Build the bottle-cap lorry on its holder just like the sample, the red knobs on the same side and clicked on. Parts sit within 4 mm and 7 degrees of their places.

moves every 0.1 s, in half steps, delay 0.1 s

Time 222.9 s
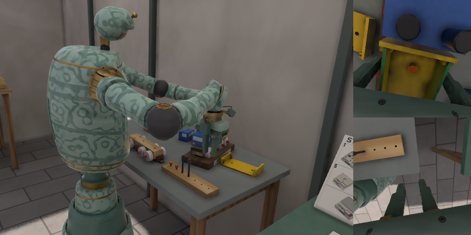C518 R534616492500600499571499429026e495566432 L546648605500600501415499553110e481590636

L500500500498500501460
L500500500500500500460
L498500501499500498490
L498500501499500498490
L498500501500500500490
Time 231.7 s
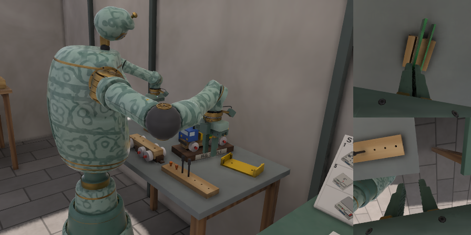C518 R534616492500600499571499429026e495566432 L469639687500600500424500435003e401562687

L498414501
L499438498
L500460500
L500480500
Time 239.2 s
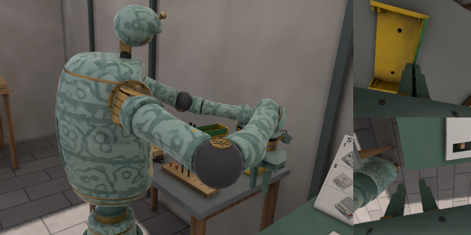C518 R563616435500600499570499428026e523566376 L577654566496600503439500421003e510592583

hold
L498502501
L498504501498500496500
L498506501
L498508501498500496500
L500508500
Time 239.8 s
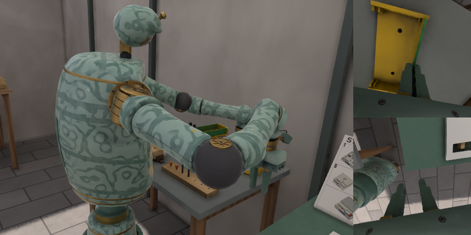C518 R563616435500600499570499428026e523566376 L577655566498600502439500421003e509593584

L500500500500500500500
L499496498500500500500
hold
hold
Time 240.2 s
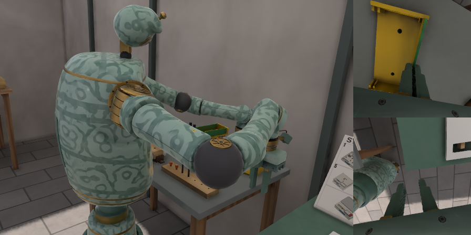C518 R563616435500600499570499428026e523566376 L577655566498600502439500421003e508593584

hold
hold
L500498500501500502500
L500494500502500504500
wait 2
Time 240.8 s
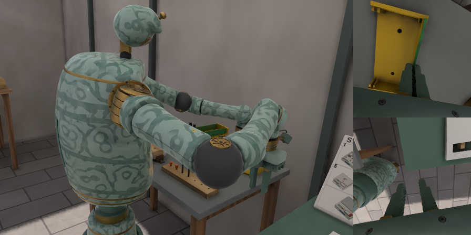C518 R563616435500600499570499428026e523566376 L577654566497600502439500421003e509593584

L498500501
hold
hold
L500504500499502498500
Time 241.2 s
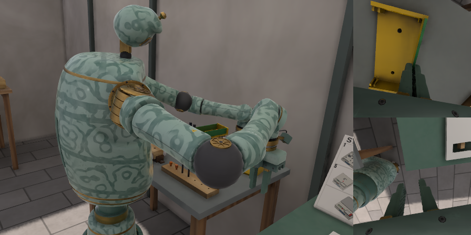C518 R563616435500600499570499428026e523566376 L577654566497600502439500421003e509593584

L498506501498502496500
L498508501497500495500
L498508501
L498508501498500496500
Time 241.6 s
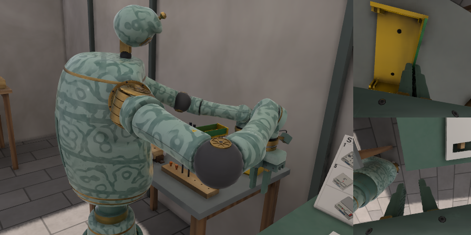C518 R563616435500600499570499428026e523566376 L577655566500600501438501421003e508594585

L498508501
L498510501
L500510500
L500512500
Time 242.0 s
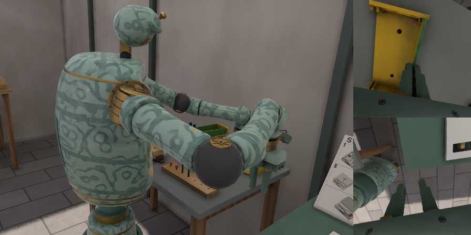C518 R563616435500600499570499428026e523566376 L576656566501600501438501421003e507595586

L498512501
L498512501
L498512501
L500512500
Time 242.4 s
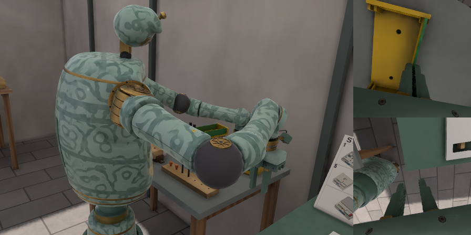C518 R563616435500600499570499428026e523566376 L576659566501600501438501421003e507595585

L500512500
L499512498
L497512499
hold
